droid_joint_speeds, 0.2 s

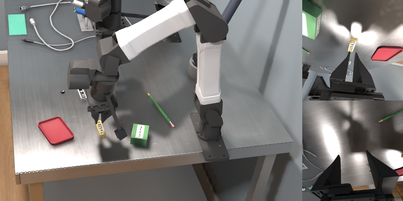R joints 50 29 73 80 89 47, 268 2 102, -3 0 -100, -5 100 0, 75. L joints -2 8 114 53 62 -80, 370 267 42, 9 -47 -88, 98 18 0, 15. Camera 492 1324 939, -19 -77 -61, -98 17 9

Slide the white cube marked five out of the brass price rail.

[0.00, 0.00, 0.00, 0.00, 0.00, 0.00, 0.00, -0.06, 0.01, 0.22, -0.24, -0.10, -0.12, 0.80]
